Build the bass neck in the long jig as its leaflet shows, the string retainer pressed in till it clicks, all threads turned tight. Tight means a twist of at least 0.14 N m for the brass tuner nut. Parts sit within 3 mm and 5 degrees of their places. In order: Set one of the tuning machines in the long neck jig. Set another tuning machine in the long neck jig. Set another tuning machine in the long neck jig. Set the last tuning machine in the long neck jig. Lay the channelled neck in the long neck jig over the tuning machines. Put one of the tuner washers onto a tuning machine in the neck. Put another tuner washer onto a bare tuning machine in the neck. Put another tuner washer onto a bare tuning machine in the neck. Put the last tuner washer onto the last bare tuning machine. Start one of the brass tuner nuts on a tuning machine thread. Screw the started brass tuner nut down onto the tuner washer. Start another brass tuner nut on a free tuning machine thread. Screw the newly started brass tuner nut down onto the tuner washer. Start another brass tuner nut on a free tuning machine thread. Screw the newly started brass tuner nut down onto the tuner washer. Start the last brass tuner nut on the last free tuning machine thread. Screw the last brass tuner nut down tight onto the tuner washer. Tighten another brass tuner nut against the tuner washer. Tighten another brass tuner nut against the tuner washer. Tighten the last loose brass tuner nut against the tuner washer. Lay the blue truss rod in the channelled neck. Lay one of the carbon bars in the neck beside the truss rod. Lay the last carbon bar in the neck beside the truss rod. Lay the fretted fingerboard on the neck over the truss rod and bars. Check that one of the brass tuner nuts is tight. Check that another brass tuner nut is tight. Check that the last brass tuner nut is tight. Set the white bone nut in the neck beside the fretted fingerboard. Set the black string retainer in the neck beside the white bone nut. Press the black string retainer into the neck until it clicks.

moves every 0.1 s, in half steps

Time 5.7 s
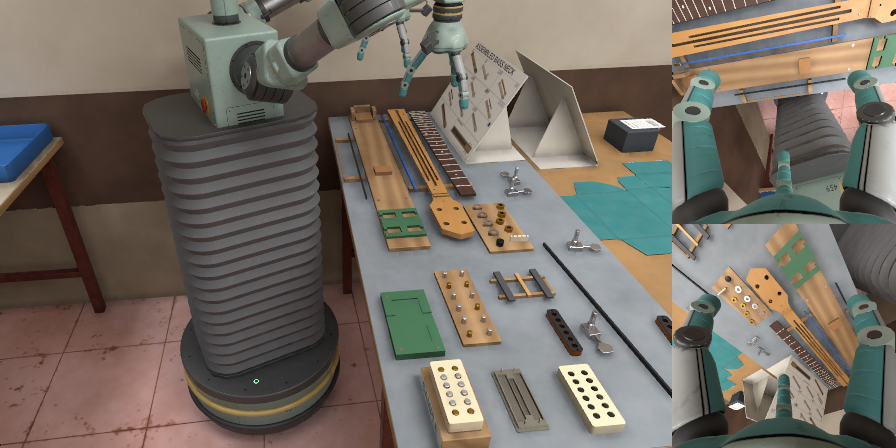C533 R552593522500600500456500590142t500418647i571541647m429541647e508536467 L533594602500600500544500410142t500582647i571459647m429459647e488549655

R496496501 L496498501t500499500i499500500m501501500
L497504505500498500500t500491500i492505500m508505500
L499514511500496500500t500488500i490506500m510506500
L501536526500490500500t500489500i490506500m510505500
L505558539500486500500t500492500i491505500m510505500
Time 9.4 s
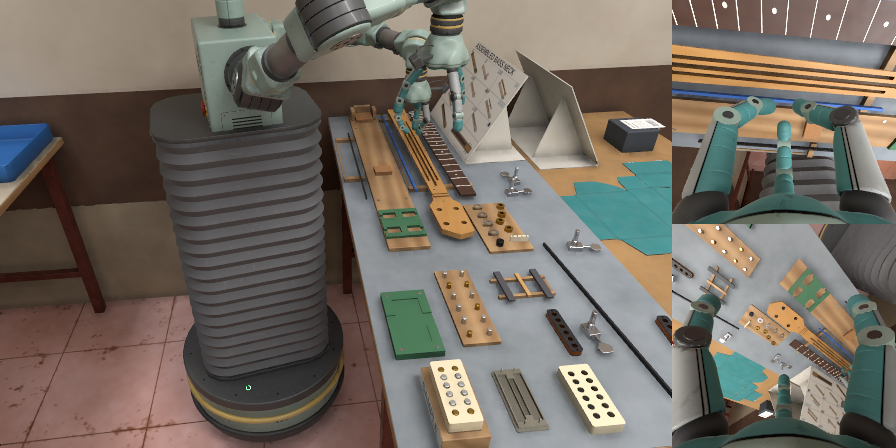C533 R545593491500600500475500597142t500418647i571541647m429541647e491537445 L553649602501600501563500422023t500520647i517490647m483490646e508588656

B503476424
B503475419
B503473415
B503472412
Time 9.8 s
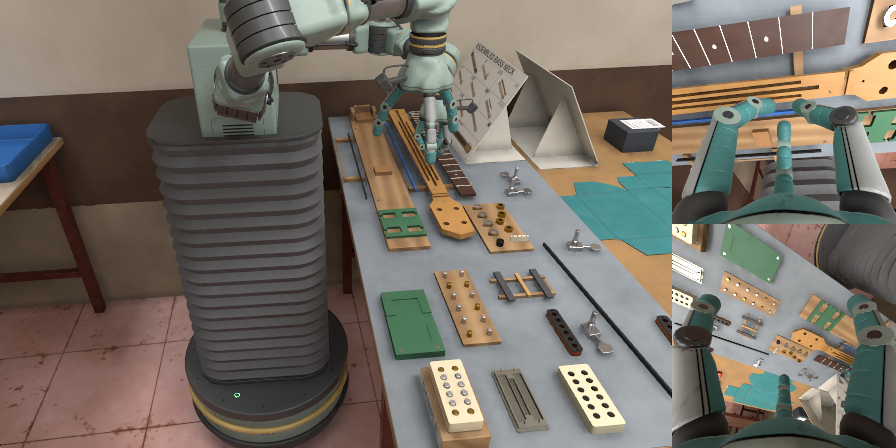C533 R530593457500600500496500600142t500418647i571541647m429541647e467537424 L563649564501600501544500410023t500520647i517490647m483490646e530588626

B503472411
B503473412
B503473413
B503474416
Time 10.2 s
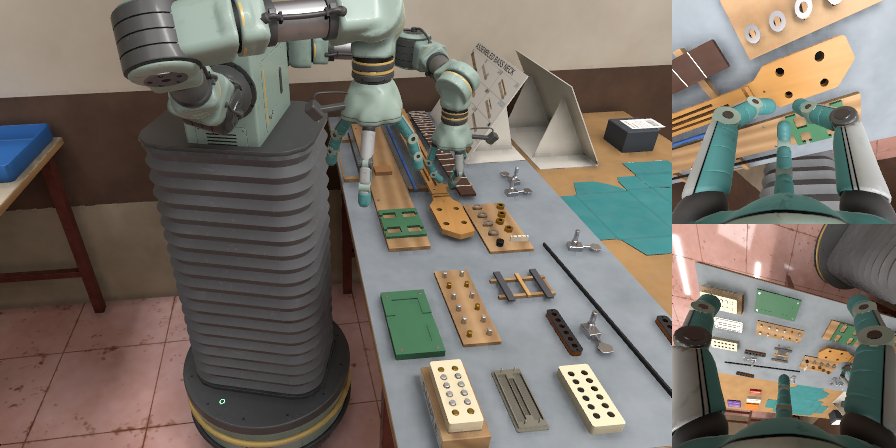C533 R505593425500600500521500598142t500418647i571541647m429541647e435537409 L562649521502600501521501402023t500520647i517490647m483490646e546588590

R497496505 B503475420
B503477425
B502478431
B502481438
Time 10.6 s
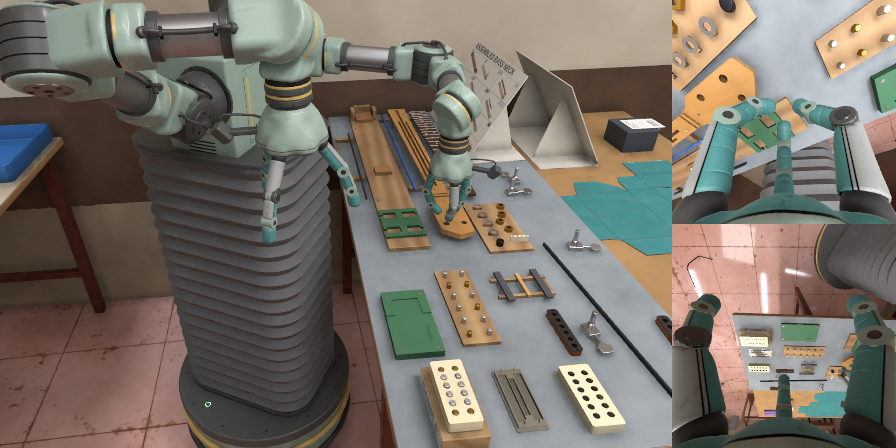C533 R480593405500600500539500592142t500418647i571541647m429541647e406536402 L555649488502600501502501400023t500520647i517490647m483490646e552588555

B502483446
B502486454
B502489464
B502492474
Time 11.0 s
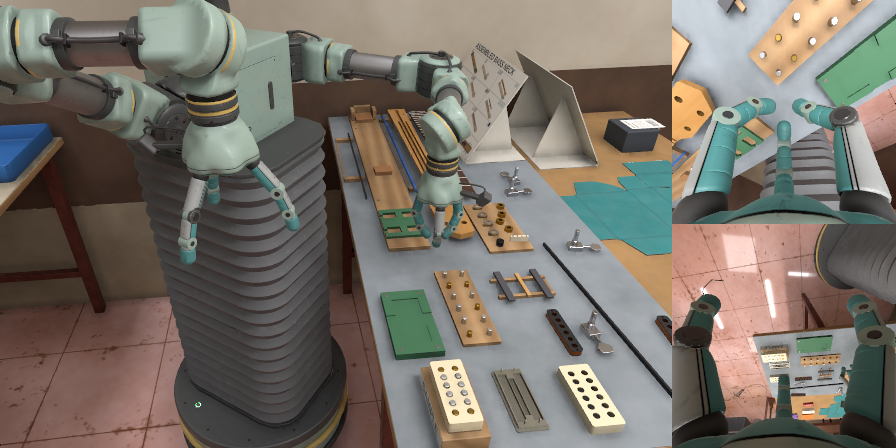C533 R459593394500600500552500585142t500418647i571541647m429541647e387536401 L545649464502600500487501401023t500520647i517490647m483490646e552588533

B501495484
hold
hold
hold
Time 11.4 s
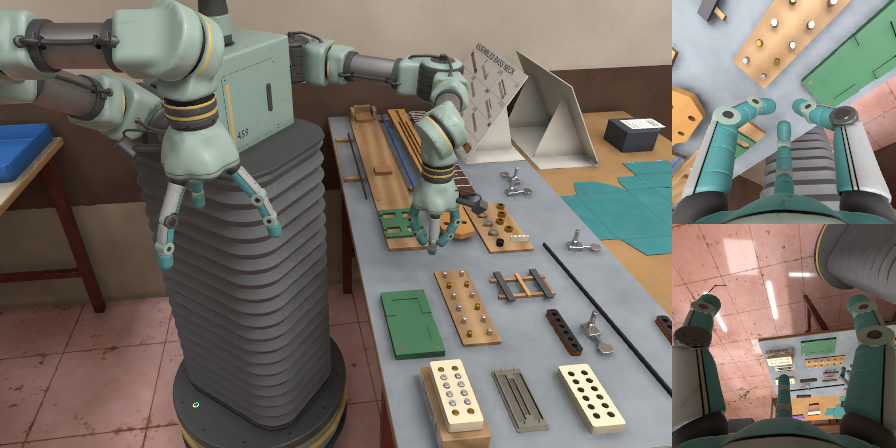C533 R453593391500600500555500583142t500418647i571541647m429541647e383536401 L542649458502600500483501401023t500520647i517490647m483490646e552588529

hold
hold
hold
hold
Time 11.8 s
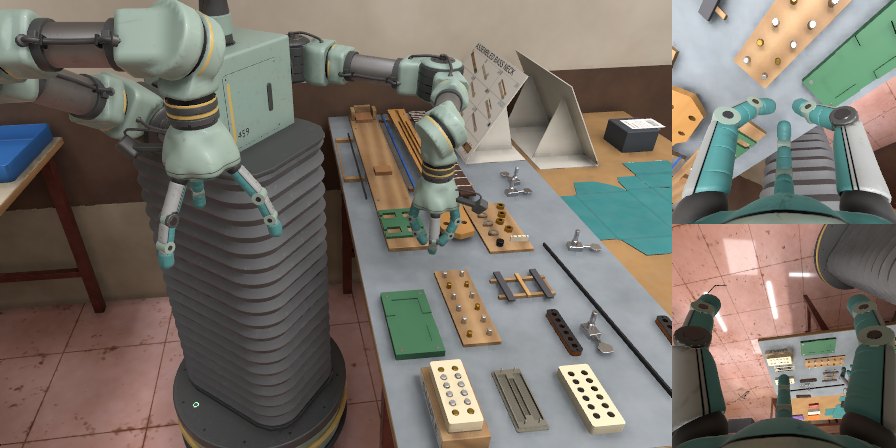C533 R453593391500600500555500583142t500418647i571541647m429541647e383536401 L542649459502600500483500401023t500520647i517490647m483490646e552588528

hold
hold
L506494513500496500500
L515490526500490500500
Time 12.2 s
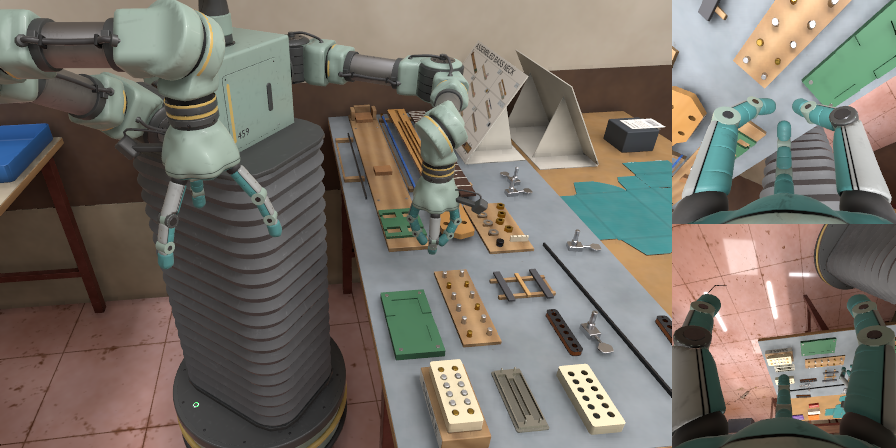C533 R453593391500600500555500583142t500418647i571541647m429541647e383536401 L542649459502600500484500401023t500520647i517490647m483490646e552588529

L535486555499478498500
L553486581499466498500
L571490608499454498500
L583494624499446498500
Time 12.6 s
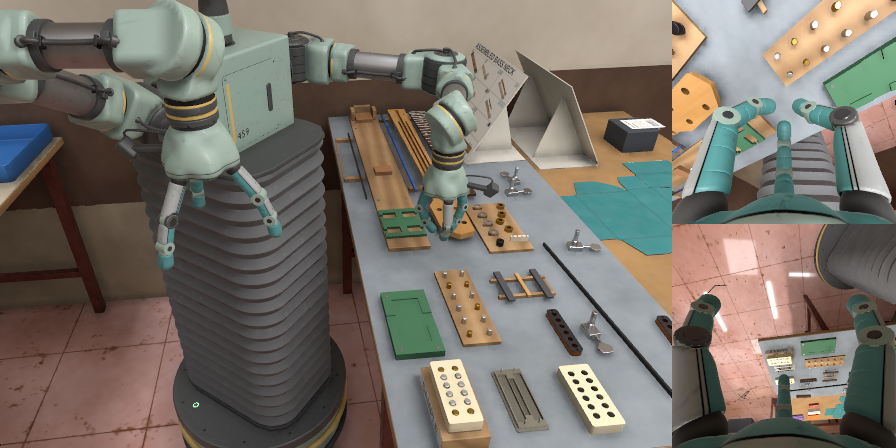C533 R453593391500600500555500583142t500418647i571541647m429541647e383536401 L548647468503600500497500400023t500520647i517490647m483490646e556587541

L588498633499442498500
L589500635499442498500
L589502635499442498500e505516624
L589504635499442498500
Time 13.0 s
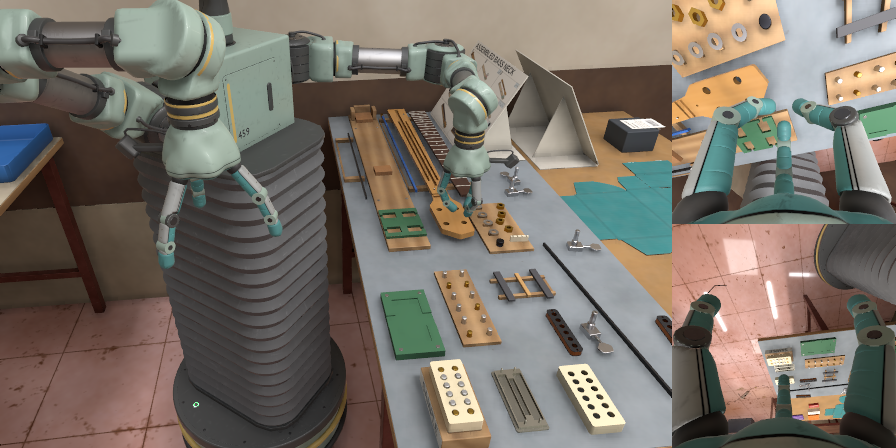C533 R453593391500600500555500583142t500418647i571541647m429541647e383536401 L564647489503600500530499405023t500520647i517490647m483490646e559588563

L591506633499442498500
L592510635499440498500
L591510633499442498500
L589510635499442498500
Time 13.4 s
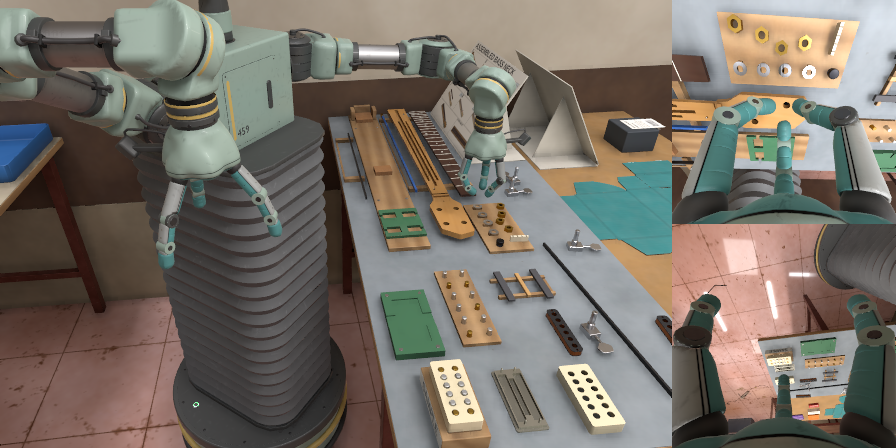C533 R453593391500600500555500583142t500418647i571541647m429541647e383536400 L580649512504600500561498421023t500520647i517490647m483490646e558590582

L589510635499442498500
L589510635499442498500
L591512633497442497500
L590514632497442497500
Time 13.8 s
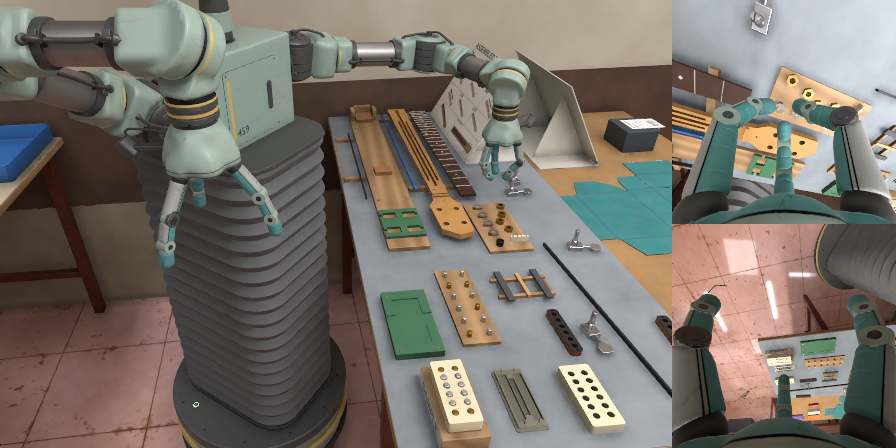C533 R453593391500600500555500583142t500418647i571541647m429541647e383536400 L598651538504600500587496450023t500520647i517490647m483490646e554591595

L590516632497442497500
L587518629497442497500
L579522620497448497500
L567526603499454498500
